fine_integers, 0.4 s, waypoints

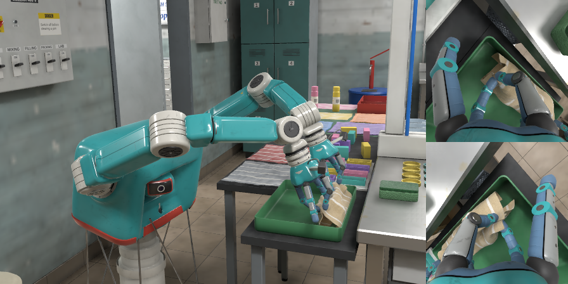R 678 -81 66, 43 6 -90, -89 -11 -44, 0, tips 0 -6 121, 83 0 119, 0 8 121, -75 0 122. L 654 130 66, 44 6 -90, 89 9 44, 0, tips 0 5 122, 75 0 122, 0 -8 122, -75 0 122. Base. Camera 1005 -1147 509, -50 83 -24, 86 51 -3
67804,-8101,6620,-20773,18295,-4193,35,0,-589,12110,8288,0,11891,0,786,12054,-7522,0,12179,65437,12963,6588,18729,20853,4919,0,0,500,12161,7514,0,12169,0,-785,12166,-7516,0,12168,0,0,0

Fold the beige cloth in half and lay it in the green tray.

66946,-8230,5759,-20788,18321,-4161,0,0,1132,10881,8448,0,11753,0,-1665,10143,-7571,0,12208,64649,12837,5764,18753,20875,4872,0,0,-1398,10795,7555,0,12202,0,1891,9991,-7554,0,12203,-1,0,2
